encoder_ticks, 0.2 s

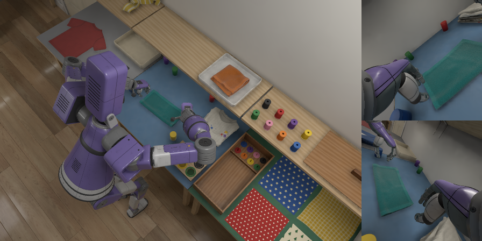R joints 117 42 -121 108 46 -26 50, 508 -70 853, 5 5 -100, 71 70 7, 28, tips 15 25 124, 21 68 126, 4 68 125, -12 69 121. L joints 73 67 -80 119 25 -53 68, 452 240 798, -1 0 -100, -100 7 1, 28, tips 15 -26 124, 21 -68 126, 4 -69 125, -13 -69 122. Torso joints 430. Base. Camera -102 -640 2353, 33 33 -88, 72 -70 1
3385,2529,669,3273,2574,1749,2614,28,15,25,124,21,68,126,4,68,125,-12,69,121,2878,2812,1133,3403,2328,1443,2826,28,15,-26,124,21,-68,126,4,-69,125,-13,-69,122,430,0,0,2048

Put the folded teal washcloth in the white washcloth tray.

3388,2527,664,3271,2580,1756,2606,30,15,23,124,21,70,126,4,70,125,-12,71,121,2879,2812,1133,3403,2328,1443,2826,28,15,-25,125,21,-68,126,4,-69,125,-13,-68,121,430,0,0,2048
